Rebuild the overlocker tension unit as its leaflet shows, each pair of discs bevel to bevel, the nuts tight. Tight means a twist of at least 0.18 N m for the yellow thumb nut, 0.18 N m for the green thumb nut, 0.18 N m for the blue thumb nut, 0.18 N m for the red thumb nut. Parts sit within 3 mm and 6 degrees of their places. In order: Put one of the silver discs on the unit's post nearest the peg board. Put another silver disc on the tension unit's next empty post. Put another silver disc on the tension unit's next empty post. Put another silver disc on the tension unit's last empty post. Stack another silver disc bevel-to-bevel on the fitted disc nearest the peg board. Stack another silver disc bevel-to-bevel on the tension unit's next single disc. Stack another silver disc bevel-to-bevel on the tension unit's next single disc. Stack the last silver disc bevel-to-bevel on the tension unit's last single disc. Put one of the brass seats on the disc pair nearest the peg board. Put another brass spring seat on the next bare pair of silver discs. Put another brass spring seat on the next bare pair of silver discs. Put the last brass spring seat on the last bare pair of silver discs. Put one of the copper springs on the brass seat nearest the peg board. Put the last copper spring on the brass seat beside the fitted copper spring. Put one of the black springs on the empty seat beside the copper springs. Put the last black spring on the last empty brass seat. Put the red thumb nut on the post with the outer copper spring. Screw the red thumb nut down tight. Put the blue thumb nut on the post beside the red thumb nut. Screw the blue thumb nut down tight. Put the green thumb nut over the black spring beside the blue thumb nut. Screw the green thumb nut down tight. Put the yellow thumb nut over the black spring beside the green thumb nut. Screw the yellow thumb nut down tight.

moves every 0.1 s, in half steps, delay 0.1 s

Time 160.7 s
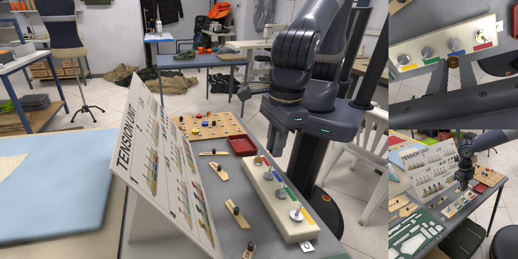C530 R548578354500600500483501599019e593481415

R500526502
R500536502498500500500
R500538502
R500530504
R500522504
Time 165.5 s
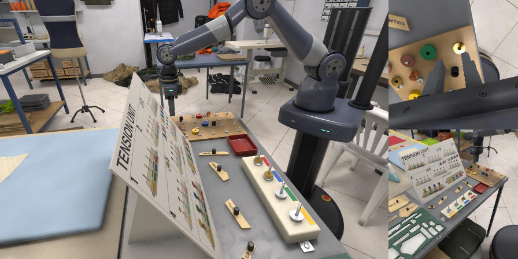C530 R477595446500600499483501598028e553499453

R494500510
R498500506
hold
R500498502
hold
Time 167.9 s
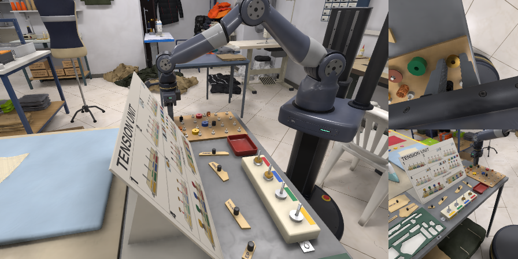C530 R475603448500600500483500598021e549504454

hold
hold
hold
R500498500500500500493
R500498500500500500504
hold
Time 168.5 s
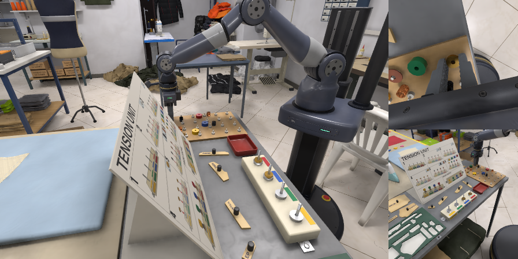C530 R475603448500600500483500598020e550504454

hold
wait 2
R502482500
R504462498
R508444492
R514438482
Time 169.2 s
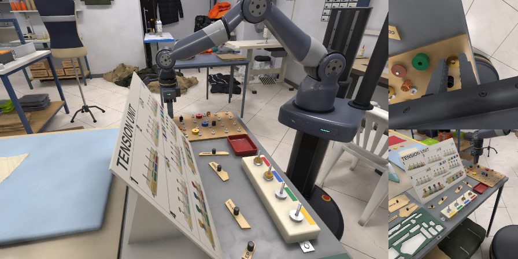C530 R475598448500600500483500598020e551502454

R532448456
R551468431
R561482417
R561484413
R563486415
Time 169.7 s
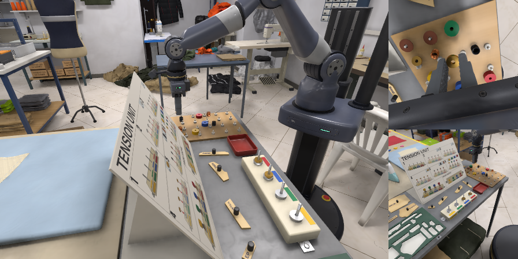C530 R487588431499600500483500598020e559492448

R563486415
R563486415
R561486415
R561486415
R561488413
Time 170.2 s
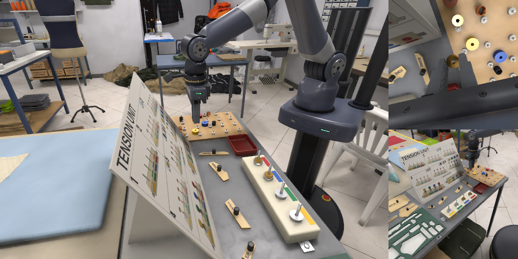C530 R503584408500600500483500599020e570485438

R561488415
R561486417
R561486415
R561488415
R561488415
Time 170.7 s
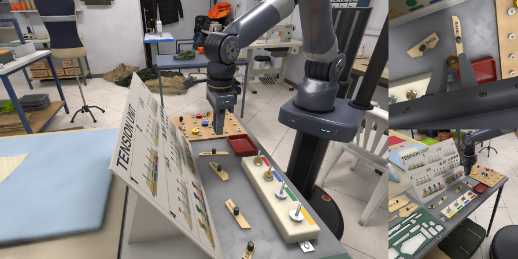C530 R519581384500600500483500599020e579482428

R561486417
R561488417
R561490415
R561494417
R559494419
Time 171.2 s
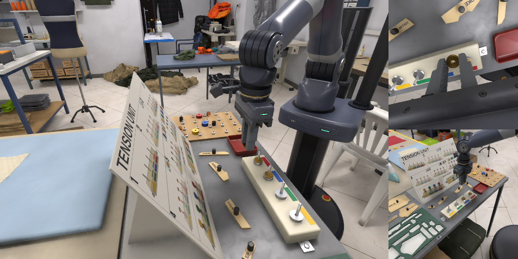C530 R536578360500600500483500599020e586483418

R553494425
R547496436
R537496450
R526496464
R520496474
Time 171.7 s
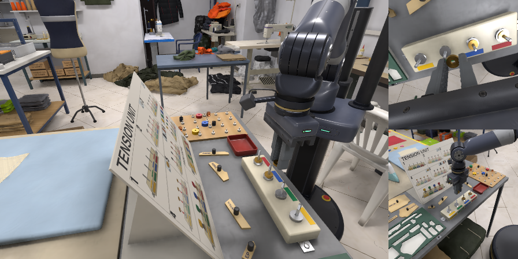C530 R548578343500600500483500598020e591487408

R514498482
R508500490
R504498496
hold
hold
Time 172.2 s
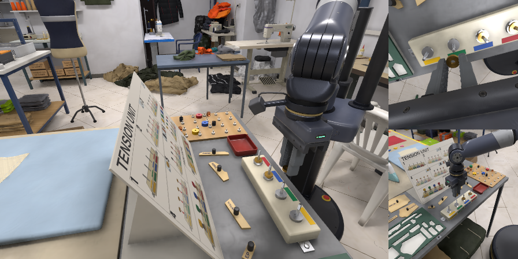C530 R551578339500600500483500598020e593488406

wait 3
R500498504
R498498506
hold
R500498502
hold
R502500502
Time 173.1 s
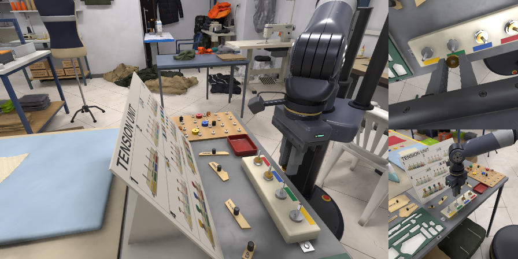C530 R551577339500600500483501598020e592488406

R502512504
R502524502
R502534502
R502538502
R502532504
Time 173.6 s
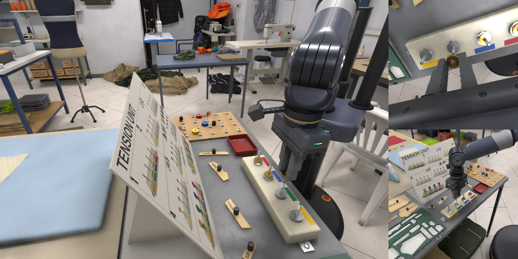C530 R551582339500600500483500598020e592489405

R500522502
R500520502
R500526504
R500530504
R500530502
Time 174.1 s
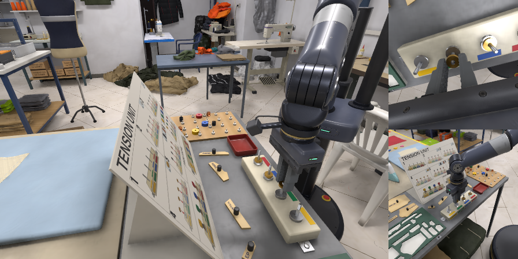C530 R551590339500600500483500598020e591492402

R500520502
R502508502
hold
hold
R500498502500498498510
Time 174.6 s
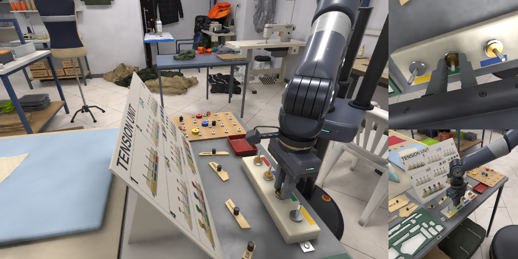C530 R551595339500600499483501599020e590494401

R500498502500498498509
hold
hold
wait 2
R500482502
R500462502
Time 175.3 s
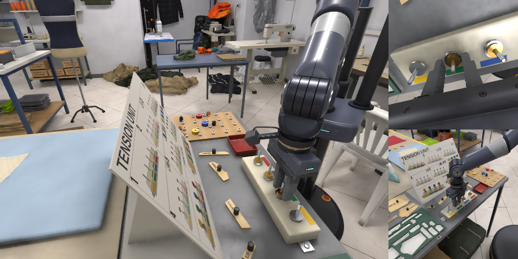C530 R551595339501600500482500598029e589494401

R498436504498500500500
R492420512498500502500
R470436536496498502500
R447466561494496502500
R435492577494494502500
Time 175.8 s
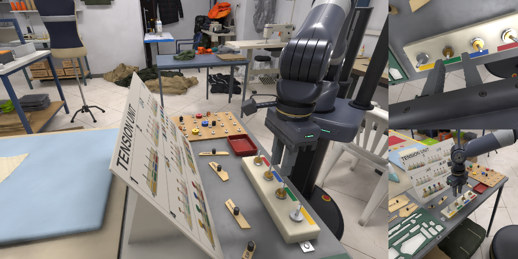C530 R547580344500600497481503598029e591487408

R433502583494494502500
R435510585494496502500
R441514587494496504500
R447516587494494504500
R447518589494494504500
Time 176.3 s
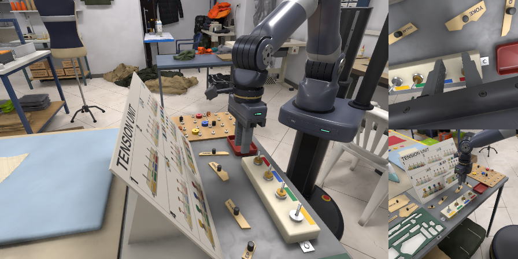C530 R530582366498600491476508597029e585482420

R447518591494496502500
R449518589494496502500
R449518589494496504500
R449518589494494504500
R449518589492494502500
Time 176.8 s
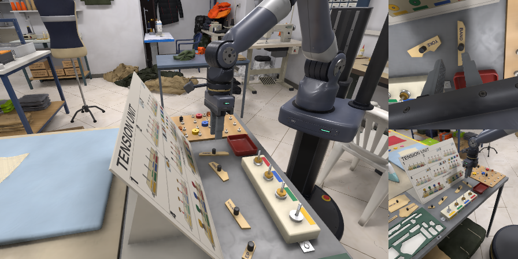C530 R515587390495599485471513595029e578481432

R447520587494496502500
R439518581494496502500
R433514567494496502500
R429512549494496502500
R432508527496496504500
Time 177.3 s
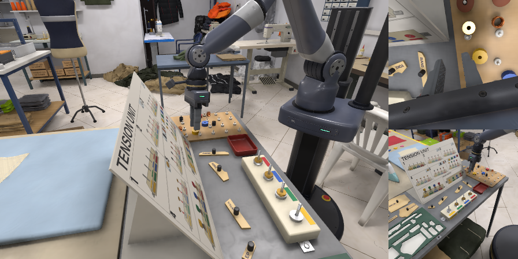C530 R498592411495597478467519592029e568485442

R442504513
R456502506498498502500
R468500502
R478500502498500500500
R486500502498500500500
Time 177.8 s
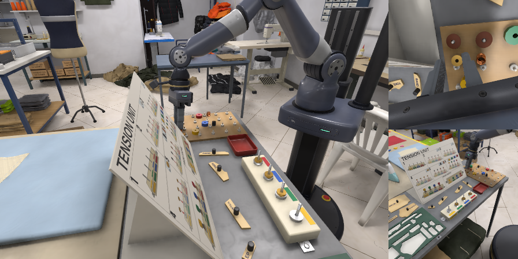C530 R485593414494597476464521591029e560493445

R492498500
R498498500
hold
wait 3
R504498500
hold
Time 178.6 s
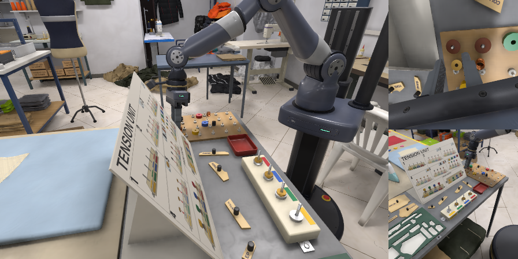C530 R484593414494597475464521591029e558494445

hold
hold
R508512500
R514526498
R518534498
R518532500
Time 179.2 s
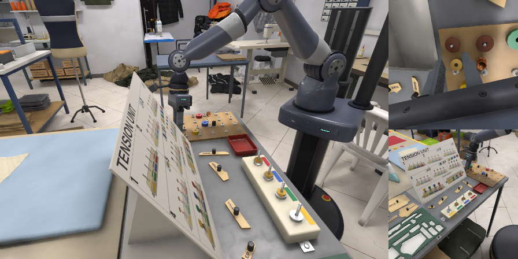C530 R486597413494597475464521591029e558494444

R512520500
R506508500
R504502500
hold
hold
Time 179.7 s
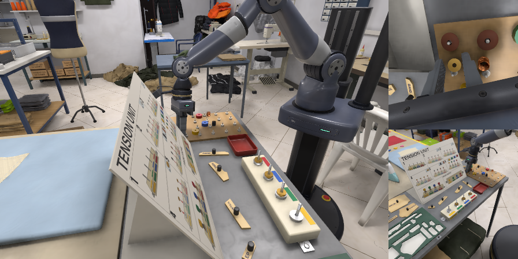C530 R488601413494597475464521591029e558495444

R502498500500500502493
hold
hold
R500498502500500500493
hold
hold
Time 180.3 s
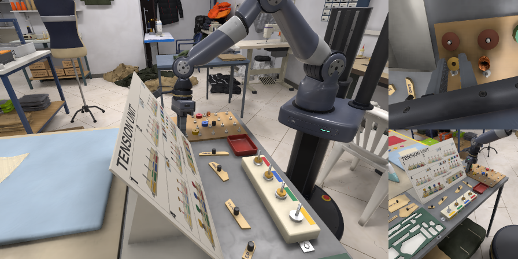C530 R488601413494597475464521591020e558495444

hold
R502500500500500500493
R502500500500500500504
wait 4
R502482500
R504462500
R514444492500502504500
R530440482502502506500
R554454465502504510500
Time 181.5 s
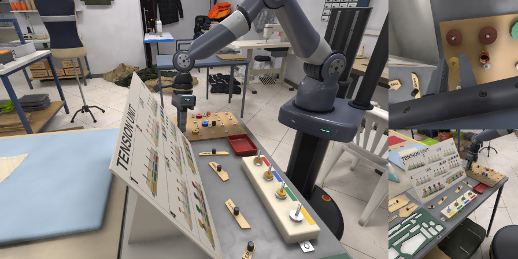C530 R489594413493597475464521591019e561491444

R573474447502506510500
R575482431502506510500
R569482421502504512500
R561484415500504512500
R555482411500504510500
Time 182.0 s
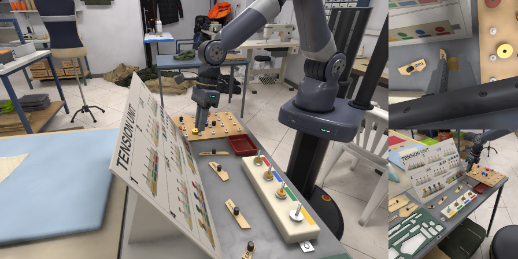C530 R506586397482596478467515593019e577479438

R553482411502506510500
R551482411502506512500
R553482409502504512500
R553482411500504512500
R553482411500506510500
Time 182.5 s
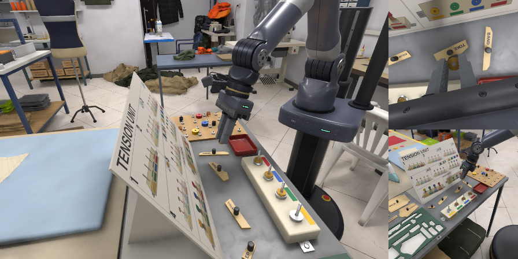C530 R520582372471594481470510595019e588477428

R553484409502506510500
R555486411502506512500
R557488415502506512500
R559490415502504512500
R559492417502504510500
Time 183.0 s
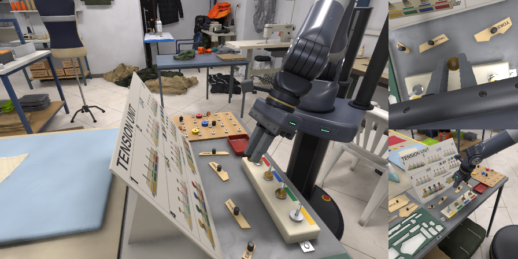C530 R535578348460590484475505597019e597479416

R555494427502504510500
R547494438502504508500
R537496450500504506500
R528496462500502506500
R520496474
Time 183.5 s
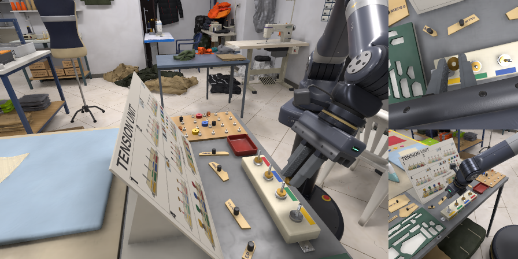C530 R549577328452587488478501598019e604485404

R514496484500500502500
R510498490500502502500
R506498496
hold
R500498502
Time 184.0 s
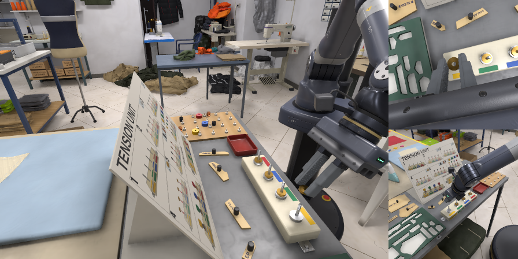C530 R552576323450586489479500598019e606487400

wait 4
R498498504
hold
R498498504
hold
hold
R502512504
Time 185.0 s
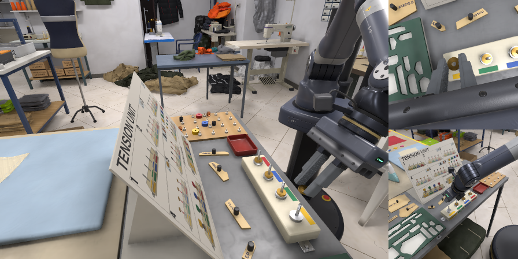C530 R552576323450586489479500598019e606487400

R504528504500500498500
R504538504
R502538504
R500530502
R500520502
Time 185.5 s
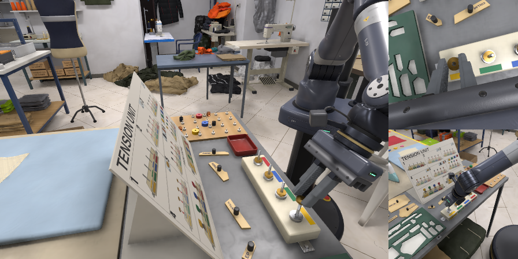C530 R553585324450586489479500598019e605490398

R500508504
hold
hold
R500498502
R500500502
R500510502
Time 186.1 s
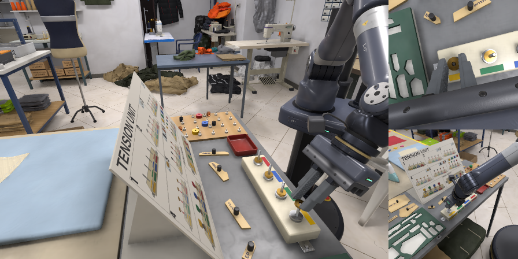C530 R553587324450586489479500598019e605491397

R500522502
R500530502
R500530504
R500520504
R500510504
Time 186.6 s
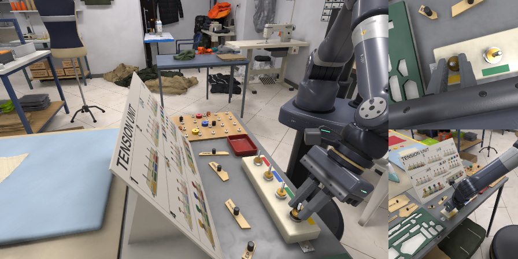C530 R553594324450586489479500598019e604493395

hold
hold
hold
R500498502500500500510
hold
hold
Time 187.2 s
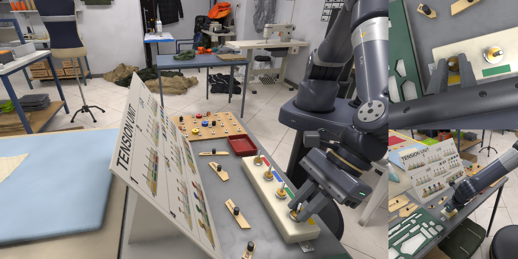C530 R553594324450586489479500598022e604494394

hold
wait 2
R500480502
R500458504500500498500
R500430508
R496416518500500496494
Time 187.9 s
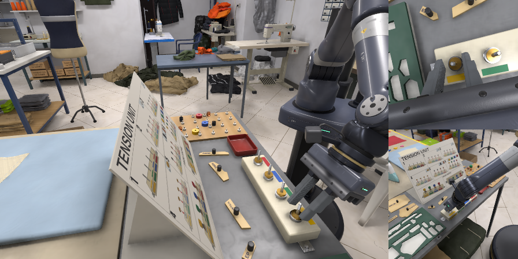C530 R553590324451586489479500598029e604492396

R485438554502500492500
R473468590502500490500
R469490606502500488500
R469498610502500488500
R471502608504500488500
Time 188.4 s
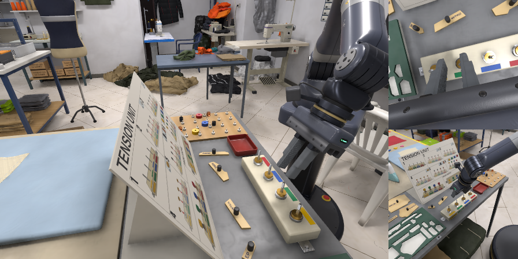C530 R548578340457590490479501598023e603480410

R471502610504500488500
R469502610504500488500
R469504610502500488500
R471506608502500488500
R469508610504500488500
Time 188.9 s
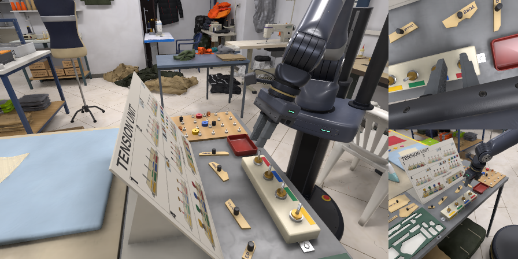C530 R540579369468594492478501598023e600472426

R471512606504500490500
R471516608504500490500
R471518606502500488500
R469522608502502488500
R471522606504500488500
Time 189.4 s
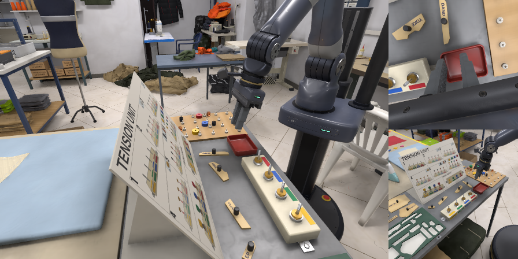C530 R532583398478597494478501598023e596470438

R471522606504500488500
R471520606504500488500
R471520606504500490500
R471520606504500490500
R471520602504500490500
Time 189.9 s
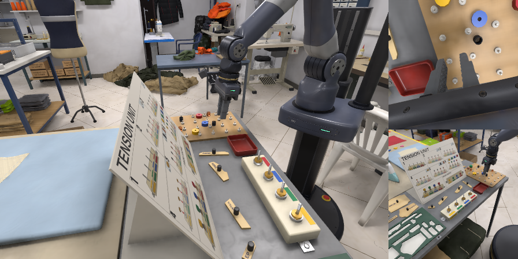C530 R523589426489599497478501598023e587471447

R473518596504500490500
R477516582502500490500
R483514566502500492500
R485510552502500496500
R490506536502500498500
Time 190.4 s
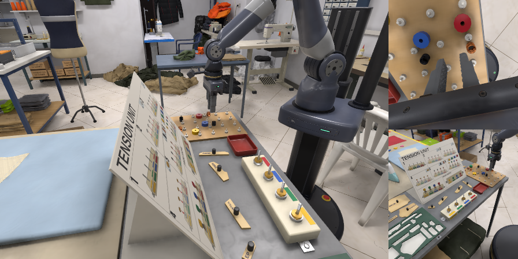C530 R517594450498600498478501598023e578476456

R494504526502500498500
R498502516502500498500
R498502510
hold
hold
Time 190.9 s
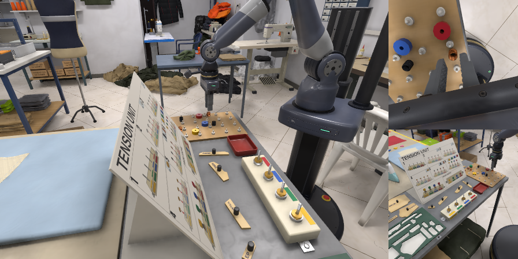C530 R515595457500600499478500598023e575477459

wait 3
R502500498
hold
R502498498
hold
hold
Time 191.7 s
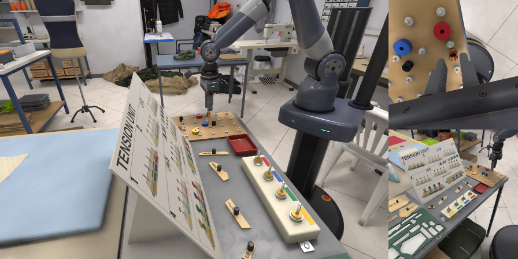C530 R515595456500600500478500598023e575477459

R502510500
R502518500
R500524500
R500524500
R502518500
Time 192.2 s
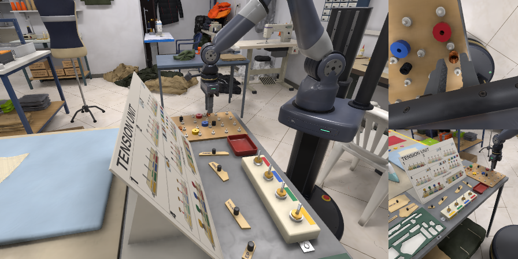C530 R515598456500600500478500598023e573479458

R500508500
hold
hold
R502500502500500500493
hold
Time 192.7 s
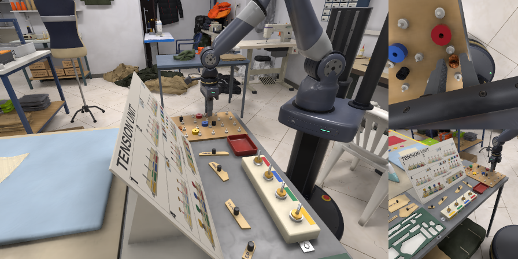C530 R515601456500600500478500598023e571480458

R502500500500500500493
R500500500500500500494
hold
R500500500500500500494
R502500500500500500504
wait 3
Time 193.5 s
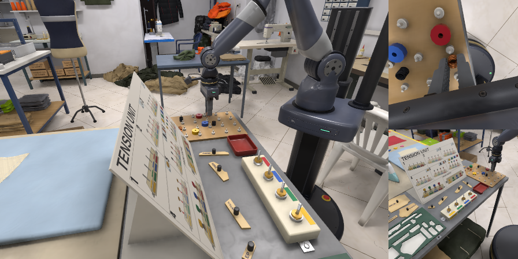C530 R515601456500600500478500598015e571480458

hold
R502482500
R502462498
R502442490
R508434474500502500500
R521448442
R533468412
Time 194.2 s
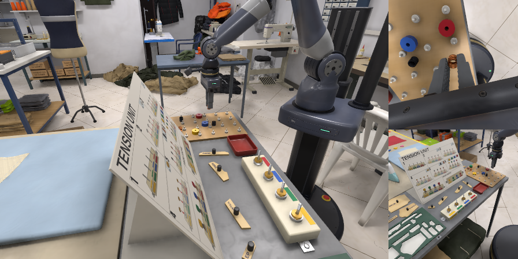C530 R516590454500600500479500598015e578475458

R537482400
R537484396500502500500
R537484396
R537484396
R537486396
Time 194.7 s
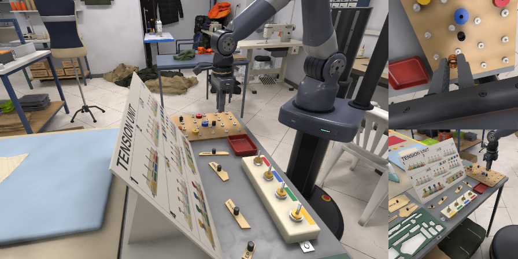C530 R525584428500600501480499598015e587472447

R537486396498502500500
R537486398
R537484398
R537484396
R535484398498502498500
